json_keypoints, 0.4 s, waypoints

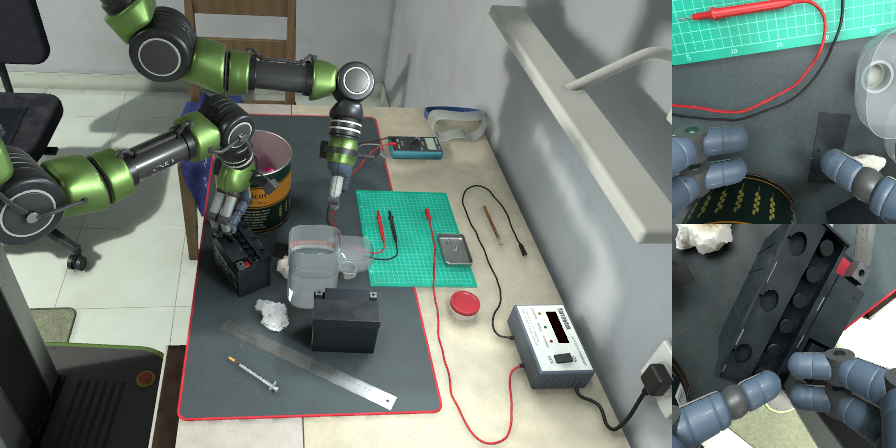R 404 103 90, -13 -32 -94, -35 -87 34, 5, tips 0 -11 129, 12 11 131, -12 11 130. L 610 195 103, -1 -2 -100, -15 -99 2, 46, tips 0 32 129, 12 -30 130, -12 -31 130. Base. Camera 555 -709 862, 5 74 -67, 100 0 7
{"right": {"points": [419.6, 141.0, 202.8, 408.7, 113.8, 85.8, 400.2, 92.3, 94.1], "thumb": [0.0, -10.7, 128.9], "index": [11.5, 11.3, 130.5], "middle": [-11.5, 10.6, 130.4]}, "left": {"points": [610.6, 197.4, 222.9, 604.7, 162.5, 103.7, 614.5, 227.3, 102.2], "thumb": [0.0, 32.0, 129.5], "index": [11.5, -30.5, 130.3], "middle": [-11.5, -30.9, 130.5]}, "base": [0.0, 0.0, 0.000]}

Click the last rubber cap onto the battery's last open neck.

{"right": {"points": [418.2, 141.8, 200.6, 407.7, 116.0, 83.0, 397.8, 91.1, 92.8], "thumb": [0.0, -14.7, 131.0], "index": [11.5, 11.4, 130.5], "middle": [-11.5, 10.8, 130.3]}, "left": {"points": [610.5, 197.5, 222.9, 604.6, 162.4, 103.7, 614.5, 227.4, 102.3], "thumb": [0.0, 32.0, 129.4], "index": [11.5, -30.6, 130.2], "middle": [-11.5, -31.1, 130.2]}, "base": [0.1, 0.0, 0.000]}
